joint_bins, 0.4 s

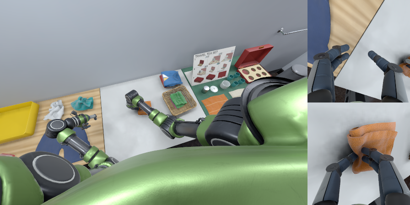R joints -32 15 73 14 -77 126, 481 12 803, -3 -39 -92, -9 -92 39, 8, tips 0 -11 147, 12 14 148, -12 14 148. L joints 39 -8 119 49 -105 92, 409 361 943, 20 0 -98, 47 -88 10, 45, tips 0 31 146, 12 -30 147, -12 -30 147. Torso joints 697. Base. Camera 92 -15 1682, 42 -12 -90, -27 -96 0

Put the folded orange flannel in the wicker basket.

128 128 127 127 127 128 0 128 139 121 128 119 123 128 120 124 128 128 128 128 128 128 91 128 128 128 128 128 128 128 128 128 128 128 128 128
